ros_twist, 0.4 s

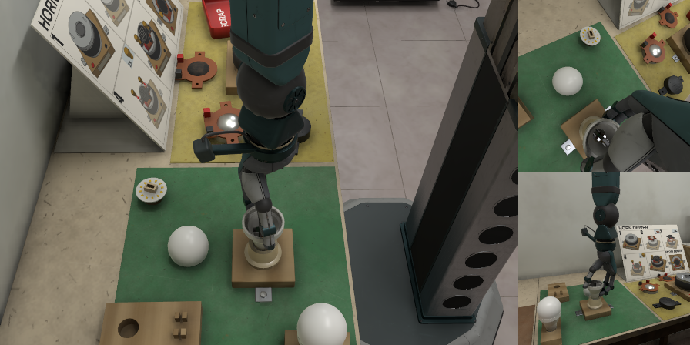R 339 288 86, -13 59 -80, 17 -78 -60, 50, tips 15 13 124, 21 78 125, 4 77 125. Camera 347 722 736, 0 -64 -77, -100 0 0

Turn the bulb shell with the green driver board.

twist: {linear: {x: 0.001, y: -0.003, z: 0.005}, angular: {x: -0.01, y: 0.01, z: -0.02}}
gripper: {position: 0.054}
thumb: {thumb_x: -0.005, thumb_y: -0.043, thumb_z: 0.003}
index: {index_x: 0.002, index_y: 0.029, index_z: 0.003}
middle: {middle_x: 0.000, middle_y: 0.024, middle_z: 0.002}
